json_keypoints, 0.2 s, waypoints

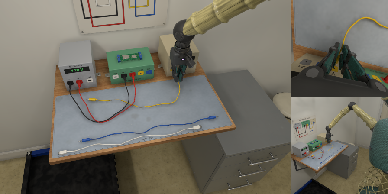R 707 -575 57, 0 0 -100, 55 84 -1, 10. Camera 289 66 755, 46 -48 -75, -71 -70 1
{"arm": {"points": [706.9, -575.1, 177.5, 698.3, -588.2, 57.5, 714.8, -562.8, 57.4]}}

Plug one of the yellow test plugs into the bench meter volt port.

{"arm": {"points": [710.7, -577.7, 177.9, 704.8, -586.5, 57.9, 715.7, -569.8, 57.8]}}
